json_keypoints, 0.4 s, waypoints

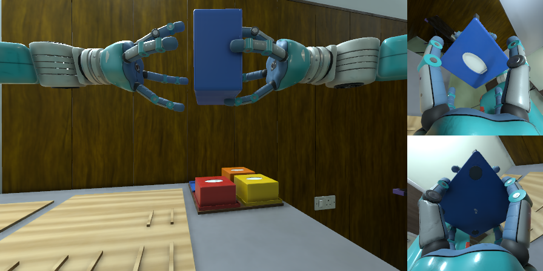R 452 -50 370, 1 100 0, 1 0 -100, 110, tips 0 -61 125, 63 0 124, 0 63 125, -64 0 124. L 453 46 368, 0 -100 0, 0 0 100, 126, tips 0 73 123, 73 0 123, 0 -73 123, -73 0 123. Base. Head 0 0. Camera 168 0 245, 100 0 0, 0 -100 0
{"right": {"points": [450.6, -169.7, 369.6, 451.1, -49.6, 434.6, 452.2, -49.7, 304.4], "thumb": [0.0, -60.9, 125.2], "index": [63.4, 0.0, 124.3], "middle": [0.0, 62.7, 124.9], "ring": [-63.9, 0.0, 124.2]}, "left": {"points": [452.5, 166.1, 368.1, 452.8, 46.1, 441.1, 452.6, 46.2, 295.0], "thumb": [0.0, 72.7, 123.4], "index": [72.6, 0.0, 123.0], "middle": [0.0, -72.5, 122.8], "ring": [-72.9, 0.0, 123.1]}, "base": [0.0, 0.0, 0.000], "head": [0.001, 0.002]}

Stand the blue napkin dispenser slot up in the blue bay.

{"right": {"points": [450.6, -169.6, 369.9, 451.0, -49.6, 427.7, 452.0, -49.5, 312.4], "thumb": [0.0, -24.4, 123.2], "index": [2.4, 2.0, 114.3], "middle": [0.0, 3.4, 114.7], "ring": [-1.9, 2.0, 114.2]}, "left": {"points": [451.2, 132.5, 366.0, 450.6, 14.3, 441.9, 453.8, 10.7, 295.9], "thumb": [0.0, 73.3, 123.1], "index": [72.6, 0.0, 123.4], "middle": [0.0, -73.3, 122.7], "ring": [-73.4, 0.0, 123.5]}, "base": [0.0, 0.0, 0.001]}
